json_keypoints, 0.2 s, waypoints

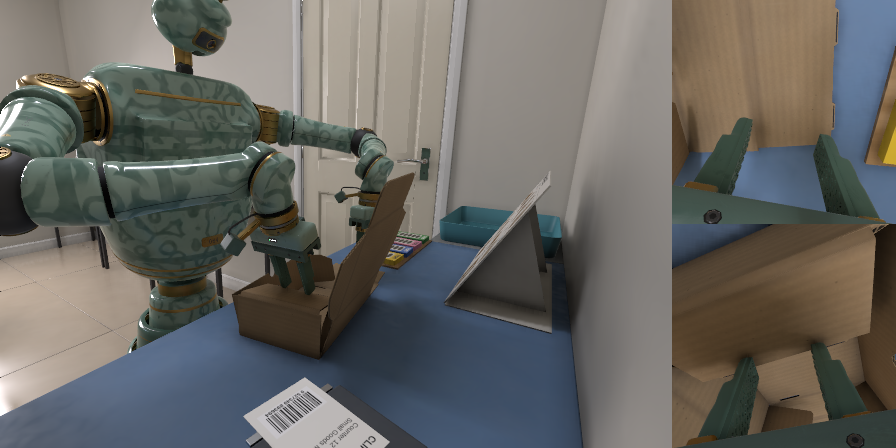R 478 -58 84, 1 32 -95, -100 -4 -2, 43. L 469 217 62, 0 -5 -100, 10 99 -5, 50. Base. Camera 841 -467 328, -55 80 -24, 82 57 2
{"right": {"points": [477.8, -96.0, 197.4, 510.0, -56.2, 84.3, 446.7, -59.0, 83.0]}, "left": {"points": [469.9, 222.8, 182.3, 473.0, 251.9, 60.7, 465.9, 182.1, 64.1]}, "base": [0.0, 0.0, 0.000]}

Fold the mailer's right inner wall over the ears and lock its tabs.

{"right": {"points": [481.2, -94.9, 195.8, 513.6, -55.2, 82.7, 449.9, -57.9, 81.5]}, "left": {"points": [472.6, 206.7, 195.6, 478.7, 237.4, 74.6, 465.4, 168.5, 76.8]}}
